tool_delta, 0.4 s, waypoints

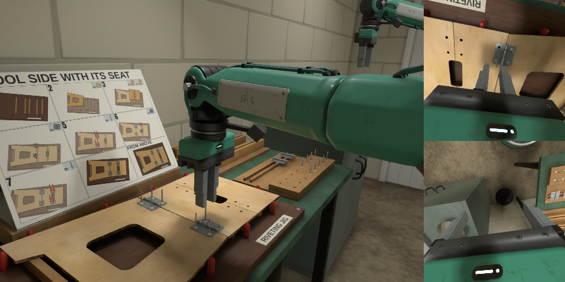R 580 18 1205, 0 100 0, -59 0 -81, 110. L -2 263 530, 0 100 0, -59 0 -81, 20. Base. Camera 338, 1 27 96, 100 -4 0

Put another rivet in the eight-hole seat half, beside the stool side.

R500500500 L521340493500500500500 B500500500
